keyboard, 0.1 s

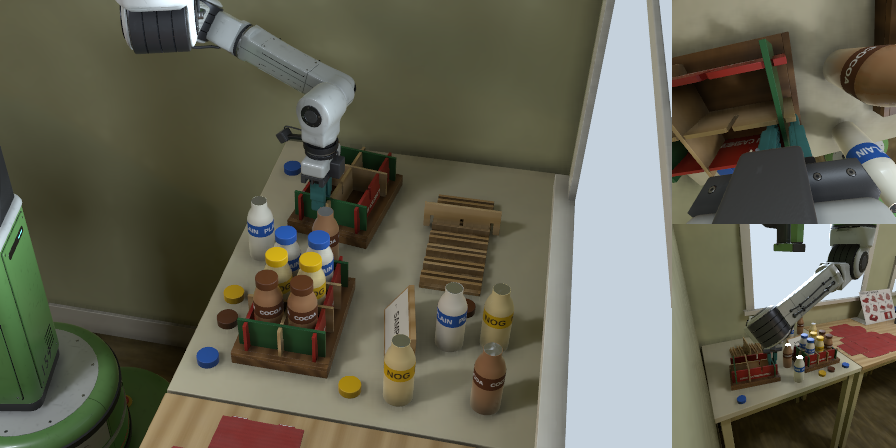R -34 1154 1509, -1 100 0, -37 -1 -93, 17. Base. Camera 2029, 0 63 78, 100 0 0

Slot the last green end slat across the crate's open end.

-
